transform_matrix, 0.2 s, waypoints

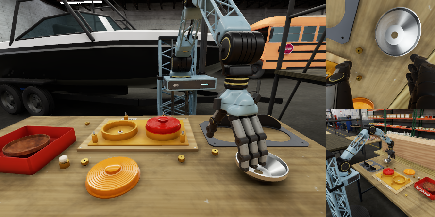R 847 -16 78, 1 0 -100, 97 25 1, 152, tips 0 -92 176, 30 89 178, 0 89 178, -30 89 178. Base. Camera 1264 -262 341, -95 10 -31, 11 99 -1
matrix: -0.252 0.968 0.015 0.847 0.968 0.252 0.001 -0.016 -0.003 0.014 -1.000 0.078; gripper: 0.152; thumb: 0.000 -0.092 0.176; index: 0.030 0.089 0.178; middle: 0.000 0.089 0.178; ring: -0.030 0.089 0.178
base: 0.000 0.000 0.000

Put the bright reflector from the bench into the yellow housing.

matrix: -0.235 0.972 0.020 0.860 0.972 0.235 0.008 0.038 0.003 0.021 -1.000 0.076; thumb: 0.000 -0.092 0.175; index: 0.030 0.088 0.178; middle: 0.000 0.090 0.177
